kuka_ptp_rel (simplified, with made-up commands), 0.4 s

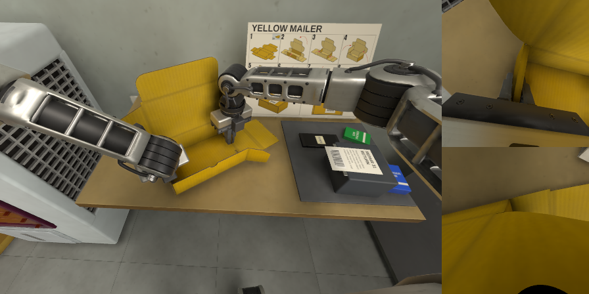R joints 80 20 -95 75 -97 78 -148, 506 -79 16, 1 1 -100, 41 -91 0, 2. L joints 99 21 -128 119 -128 77 -44, 415 121 24, 49 21 -84, 42 -91 1, 13. Torso joints 460. Base. Head -6 50. Camera 113 -8 449, 64 -7 -76, -11 -99 0

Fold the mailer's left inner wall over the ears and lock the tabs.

R: PTP_REL {A1 -0.01, A2 -0.24, A3 0.03, A4 -0.49, A5 0.12, A6 0.08, A7 -0.28}
R: GRIP(0.2)
L: PTP_REL {A1 -2.77, A2 -1.91, A3 -2.38, A4 -1.19, A5 -4.25, A6 1.63, A7 2.91}
L: GRIP(8.4)
